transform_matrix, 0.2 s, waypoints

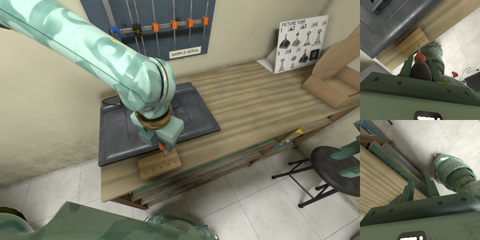R 355 -328 967, -1 1 -100, -100 0 1, 30. L 342 95 926, 2 -3 -100, -32 -95 2, 35. Base. Head 11 53. Camera 183 15 1263, 59 12 -80, 20 -98 0
right matrix: 0.002 -1.000 -0.006 0.355 -1.000 -0.002 0.007 -0.328 -0.007 0.006 -1.000 0.967; gripper: 0.030
left matrix: 0.948 -0.316 0.022 0.342 -0.316 -0.948 -0.028 0.095 0.029 0.020 -0.999 0.926; gripper: 0.035
base: 0.000 0.000 0.000
head: 0.200 0.921

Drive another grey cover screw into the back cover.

right matrix: 0.005 -1.000 -0.005 0.355 -1.000 -0.005 0.012 -0.328 -0.012 0.005 -1.000 0.968
left matrix: 0.948 -0.317 0.021 0.355 -0.316 -0.948 -0.028 0.093 0.029 0.020 -0.999 0.972; gripper: 0.000
